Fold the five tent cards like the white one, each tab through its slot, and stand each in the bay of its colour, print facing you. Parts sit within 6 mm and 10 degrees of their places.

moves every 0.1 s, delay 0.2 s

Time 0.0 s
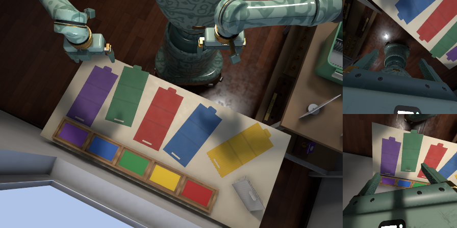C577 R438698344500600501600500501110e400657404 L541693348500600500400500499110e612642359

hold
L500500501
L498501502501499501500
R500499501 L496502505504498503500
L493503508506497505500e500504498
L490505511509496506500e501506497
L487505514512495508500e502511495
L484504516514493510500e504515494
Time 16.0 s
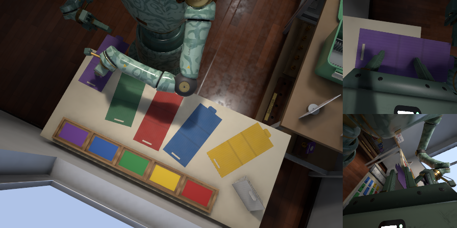C577 R431761412589499454491402484024e419749498 L423762369457586526552500586080e515721331

R520501489e517503491
R514500492e511502494
Re505501497
hold
R500500500
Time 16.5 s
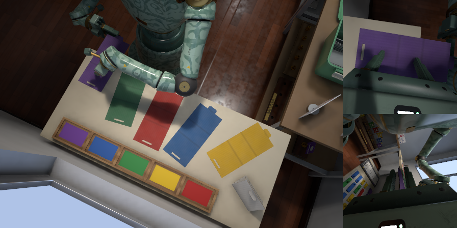C577 R442763406589499454499400501024e430752492 L423762369457586526552500586080e515721331

hold
R500500500500500500476
hold
hold
hold
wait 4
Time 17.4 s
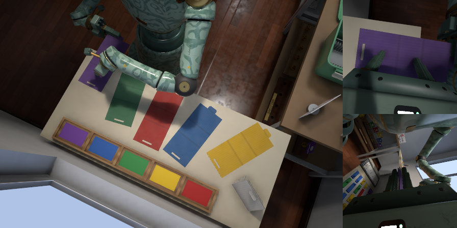C577 R442763406589499454500400500001e430752492 L423762369457586526552500586080e515721331

R500499501502500499500
R500498500511500495500
R500497500521500490500
R499496499530500484500e484497507
R499495499537500481500e481497507
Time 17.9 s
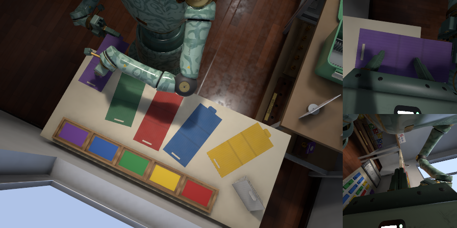C577 R442763406589500454496400493000e429751493 L423762369457586526552500586080e515721331

R498494497540500479500e477496507
R498495497540500479500e476496505
R497495496541500479500e475495504
R497497495540500479500e474495502
R497498495537500481500e476495501
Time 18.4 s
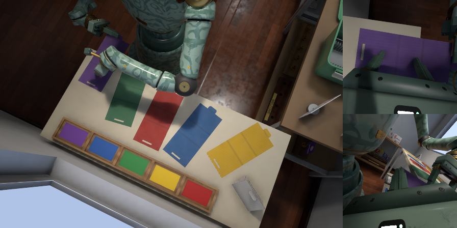C577 R442760405589500454466434434000e418749496 L423762369457586526552500586080e515721331

R497498496533500483500e479495500
R498499496527500486500e484496499
R498500497520500490500
R499500498511500494500
R499500499
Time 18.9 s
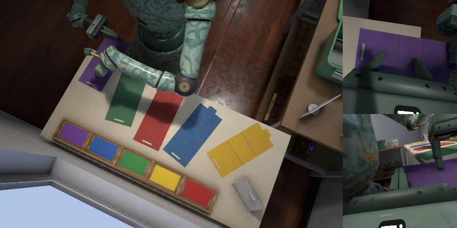C577 R440759402589500455455506411000e405746497 L423762369457586526552500586080e515721331

hold
hold
R500500501489501506524
R500500503477500511500
R497500507468500516500e518504502
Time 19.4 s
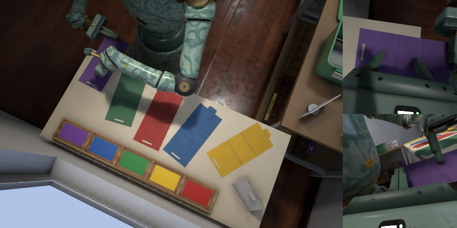C577 R440760402589500454454507411014e405746497 L423762369457586526552500586080e515721331

R493501510462500519500e521504503
R490502511459500521500e519503502
R489503511459500521500e517503500
R492504510460499521500e517504498
R495505507460499521500e518505495
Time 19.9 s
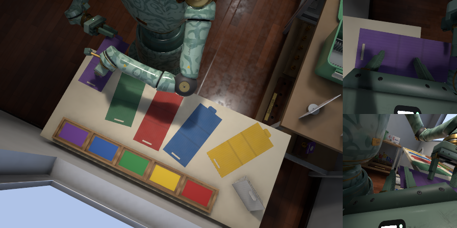C577 R437760407589500454463440429024e413748498 L423762369457586526552500586080e515721331

R498505504462500519500e519505492
R499504501465500517500e518505491
R497503495473500514500e510506487
R495503489482500510500e503507484
R493501482491500505500e496508481
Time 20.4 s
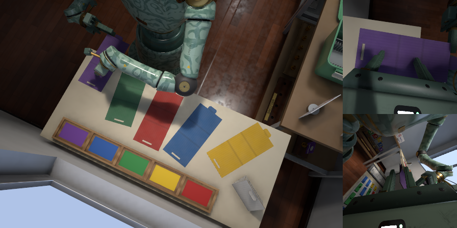C577 R434763409589499454493401488024e423750495 L423762369456586526552500586080e515721331

R493500479497500502500e492507479
R494499481e492505482
R495500487e495503488
R497500494
hold
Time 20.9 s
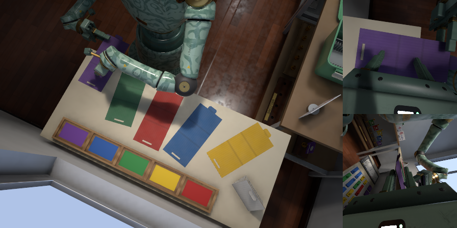C577 R431763399589500454500400500024e421754484 L423762369457586526552500586080e515721331

hold
R500500500500500500476 L503484502499500499510
L505464502497500498500
L506447501496500499500
R501498501 L507439502496500499500
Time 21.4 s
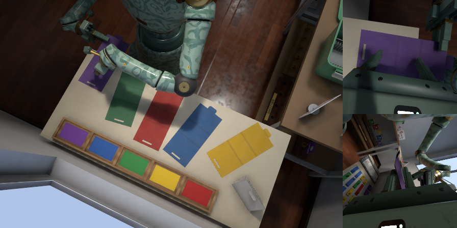C577 R430763399589500454500400500001e421754484 L424755369457587524552501586090e514716329

R501491501497500502500 L507436502495500498500
R501483502494500504500 L507434502495500498500
R502470504489501507500e505499506 L508434502495501498500
R502458504484501510500e507499504 L509435502494501498500
R501450500477501514500e504501497 L509435503493500498500
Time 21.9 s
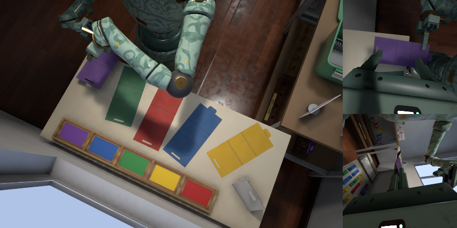C577 R431756400589501454506401510001e421754486 L428721370460590516552508585090e508689321

R497449494471502518500e501504487 L510435503492500498500
R492458484468503520500e499507473 L513435503488500496500
R488471475468502521500e499508462 L517439502483500495500
R485482469467502521500e500507454 L519451503478501494500
R483489465467502521500e502504452 L520464502476501493500
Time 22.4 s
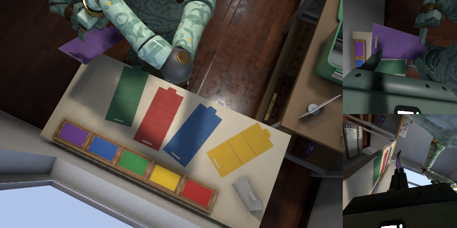C577 R428733394586505449538426556001e422756475 L435687372465594497553522582090e506653326

R482494462467503521500e504501450 L516477502479500494500
R481496461467503521500e506498450 L511486501485500496500
R481498460467503521500e505494450 L506493500492500497500
R481499460468503521500e500492457
R482499463471503519500e495491467
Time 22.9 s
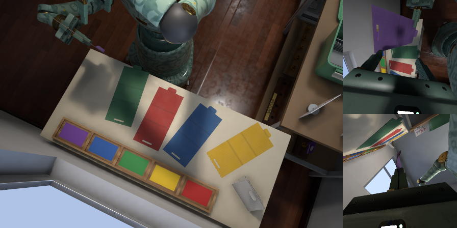C577 R418729373581504442558492581001e423756448 L443675372473591467556542571090e506631338

R485499468475503516500e493492474
R489500477481502513500e494494482
R492500484487502509500e494496490
R495499492
R499500498499501501500
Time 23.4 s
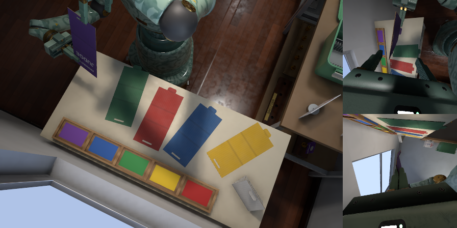C577 R411729358579500438556541572001e419752436 L442675372474591467556542571090e506631338

hold
hold
R500500501 L497499493501500500460
L493500487501501500460
L491504486501501500460
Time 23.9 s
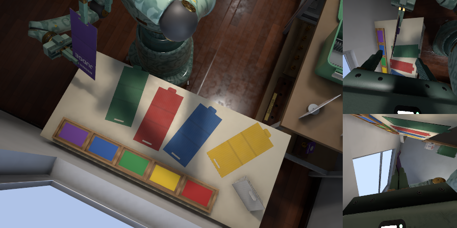C577 R410729357578500438556542571001e419752435 L442675371474591467557542571076e506632337

L491508488500500500475
L494509492
L496508496
L499505498
hold
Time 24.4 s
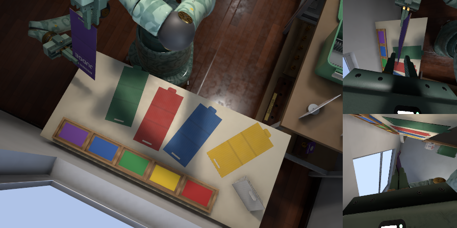C577 R410729357578500438556542571001e419752435 L438679365474591468557541571024e505637334

hold
L500499501
L500499501500500500476
hold
hold
hold
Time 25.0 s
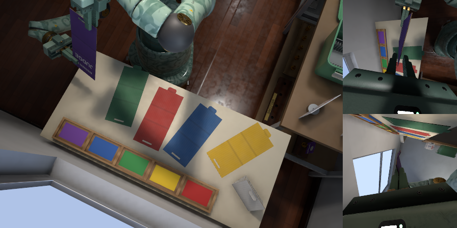C577 R410729357578500438556542571001e419752435 L438680365474591468557541571001e505637334

R500499500501500499500 L500499500
R500499500506500495500 L497497495
R500499500513500490500 L493495490
R499499500522500483500 L488494484
R499498500528500477500e489502508 L484494480499500500500e494510496
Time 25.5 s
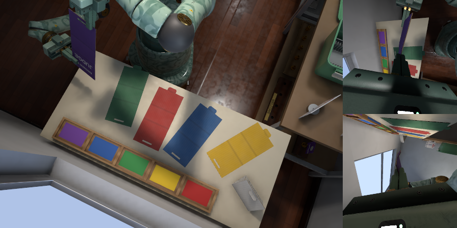C577 R410729357578500438559531574001e418752437 L436678363474591468557541571000e505638333

R500498500530500475500 L482497478e492513495
R500497499531500475500 L483500477498500501500e492512496
R500497500531500475500 L483504478e491515495
R499497500530500475500 L484507479
R499497500530500475500 L484511480
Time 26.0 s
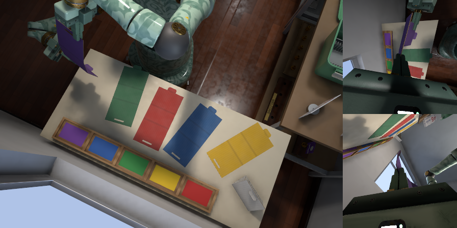C577 R410728357578501438557460571001e412753442 L427677351472590467556543571000e501645331

R499497499530500475500e486501508 L485513481498500500500
R500497500530500475500 L487516483
R500496500530500475500e488499507 L489518485
R499496500530500475500e488497507 L490520488
R499497500530500475500e487497508 L492522490498500499500
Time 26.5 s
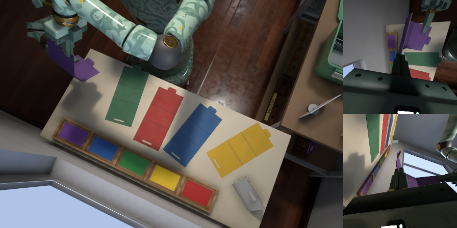C577 R410728356578501438525408530001e403753447 L419684341471590466555544570001e497654328

R499497500530501475500 L494523492
R499497500530501475500 L496523494499501500500
R499497500530501475500e487496507 L499522497
R499497500530500475500 L501522500499500499500
R499497500529500475500 L502522502
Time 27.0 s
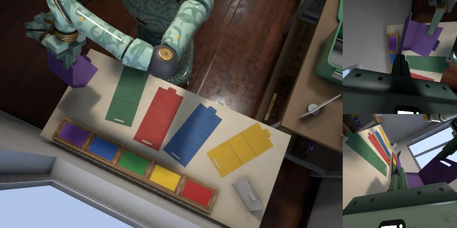C577 R409727356578501438479406472001e395750451 L415696337470589465555546570001e495664326

R498497500529501475500e488495507 L503520504499501499500
R498498500527501477500 L505517505499501499500
R499497500523501481500 L506514506499501499500
R498498500517501485500 L505510505
R498498500511501489500 L504506504
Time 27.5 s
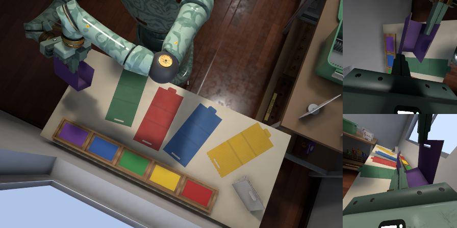C577 R409726355579501438449445434001e389748454 L416705338469588464554547569001e496669325

R498498501505500494500 L503503502
R499498501501500498500
R499499501
hold
R498499501499500499500
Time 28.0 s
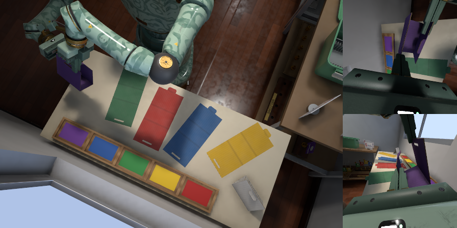C577 R409725355579501438443464426001e385746455 L417707339469588464555547569001e496671325

R498495500504500495500
R497491499510501491500e495497499
R496490498513501489500
R496490498513501489500
R495490498513501489500
R495491498512500489500
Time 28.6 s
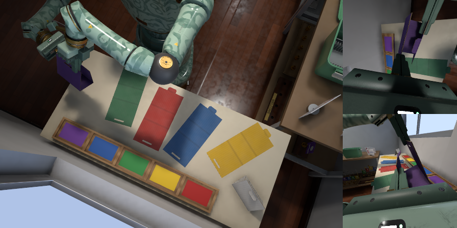C577 R408722354578501438439488422001e381743455 L417707339469588464555547569001e496671325

R496493498509500491500 L502500500499500499500
R496494499507501494500
R496494499506501495500
R497495499506500495500
R496494499507500494500
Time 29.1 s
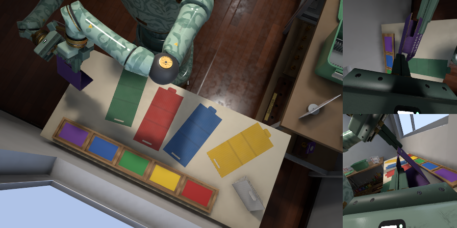C577 R407718352579501438438513422001e377740454 L417707339469588464554548569001e496671325

R496493498508501493500e497497498
R496494498507501494500
R496495499506500495500
R497497500504500497500
hold
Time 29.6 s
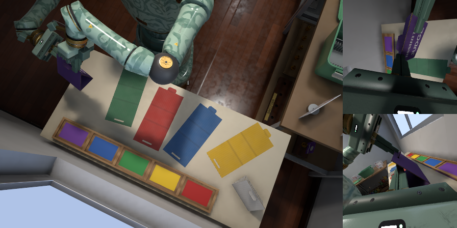C577 R406716351579501438441531425001e374737452 L417707339469588464554548569000e496671325

hold
R500499500500500500500
hold
R500500501
hold
hold
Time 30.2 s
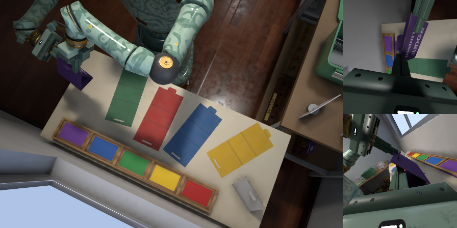C577 R406716351579501439442533426001e374737452 L417707339469588464554547569001e496671325

hold
R500499500500500500500
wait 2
R500500501
R500500501500500501511
R498499501499500501500
R497498501499501501500
R497498501499501500500
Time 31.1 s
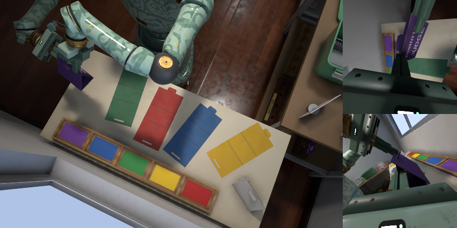C577 R406716351579501439442533426011e374737452 L417707339470588464554547569000e496671325

R498499501
R498500502
R495500504
R490499509
R484499514 L501500500
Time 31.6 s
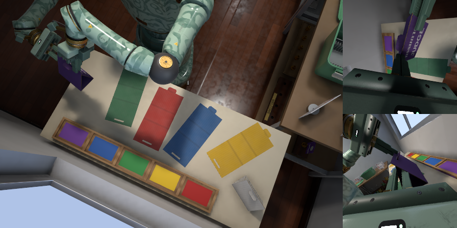C577 R405716351578500438441532426012e374737454 L417707339470588463555547569000e496670325

R478499518 L503507489501495499500
R474499522 L505516473503489498500
R473502530499501501500 L504525458504485497500
R475504538497501502500e498497535 L501532450504484497500
R490509545495502505500e508503543 L495533452502488498500
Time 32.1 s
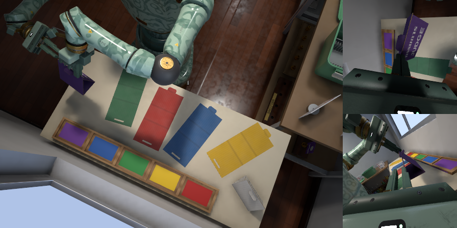C577 R393716361578501437441532426012e369733464 L419712331476590463548544576000e498674324

R510514547493504507500e520507552 L490529458500494499500
R522516547491504508500e530509554 L490522468
R527516547490504508500e537509552 L491516478
R528517546490504508500e544509550 L494508488
R529517545491504508500e551506546
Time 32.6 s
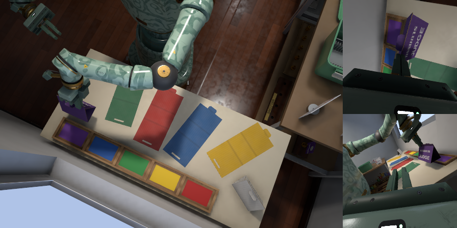C577 R394722385573501432433516428012e381737492 L415728308484592463537540584000e495685325

R528516542492504508500e553502540 L500499500
R525514536492503507500e549498533
R519511528494502506500e540497524
R513508520496502504500
R508504511
